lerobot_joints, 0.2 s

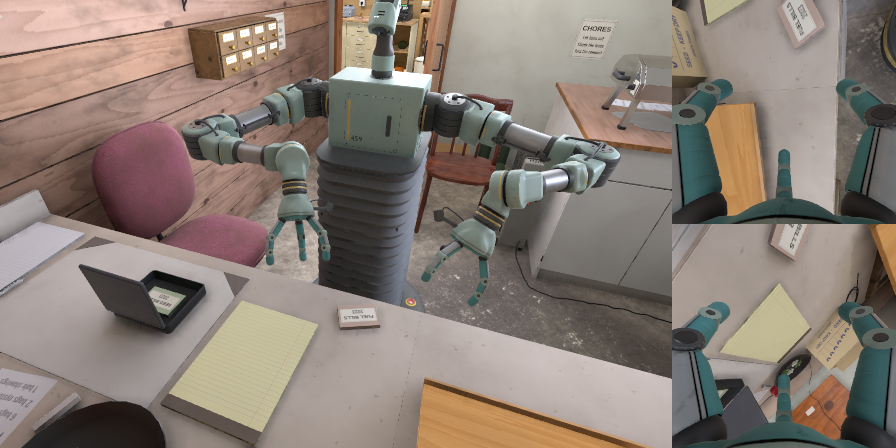R joints 81 35 -88 125 72 -87 100, 518 -52 153, 55 30 -78, 75 24 62, 130, tips 0 -73 147, 63 37 147, -63 37 147. L joints 72 73 -75 122 -120 66 -127, 485 283 158, 44 -37 -82, -87 -41 -28, 126, tips 0 71 147, 61 -35 147, -62 -36 146. Torso joints 321. Camera 1133 247 722, -78 -26 -57, -33 94 2
{"right_j1.pos": 81.1, "right_j2.pos": 35.0, "right_j3.pos": -88.5, "right_j4.pos": 125.0, "right_j5.pos": 72.2, "right_j6.pos": -87.4, "right_j7.pos": 100.1, "right_grip.pos": 91, "right_thumb_x.pos": 0.0, "right_thumb_y.pos": -72.9, "right_thumb_z.pos": 146.9, "right_index_x.pos": 63.2, "right_index_y.pos": 36.5, "right_index_z.pos": 146.5, "right_middle_x.pos": -63.2, "right_middle_y.pos": 36.5, "right_middle_z.pos": 146.5, "left_j1.pos": 72.2, "left_j2.pos": 72.9, "left_j3.pos": -75.1, "left_j4.pos": 122.4, "left_j5.pos": -119.9, "left_j6.pos": 66.0, "left_j7.pos": -126.9, "left_grip.pos": 88, "left_thumb_x.pos": 0.0, "left_thumb_y.pos": 70.8, "left_thumb_z.pos": 146.5, "left_index_x.pos": 60.7, "left_index_y.pos": -34.9, "left_index_z.pos": 146.6, "left_middle_x.pos": -62.1, "left_middle_y.pos": -35.5, "left_middle_z.pos": 146.4, "t1.pos": 321.4}

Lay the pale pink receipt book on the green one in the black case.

{"right_j1.pos": 84.0, "right_j2.pos": 26.3, "right_j3.pos": -91.8, "right_j4.pos": 118.9, "right_j5.pos": 75.2, "right_j6.pos": -89.3, "right_j7.pos": 88.0, "right_grip.pos": 92, "right_thumb_x.pos": 0.0, "right_thumb_y.pos": -73.0, "right_thumb_z.pos": 147.1, "right_index_x.pos": 63.7, "right_index_y.pos": 36.9, "right_index_z.pos": 146.9, "right_middle_x.pos": -63.7, "right_middle_y.pos": 36.8, "right_middle_z.pos": 146.9, "left_j1.pos": 72.2, "left_j2.pos": 73.0, "left_j3.pos": -75.1, "left_j4.pos": 122.4, "left_j5.pos": -119.8, "left_j6.pos": 65.9, "left_j7.pos": -126.9, "left_grip.pos": 88, "left_thumb_x.pos": 0.0, "left_thumb_y.pos": 70.6, "left_thumb_z.pos": 146.5, "left_index_x.pos": 61.0, "left_index_y.pos": -35.0, "left_index_z.pos": 146.5, "left_middle_x.pos": -62.2, "left_middle_y.pos": -35.9, "left_middle_z.pos": 146.4, "t1.pos": 321.4}
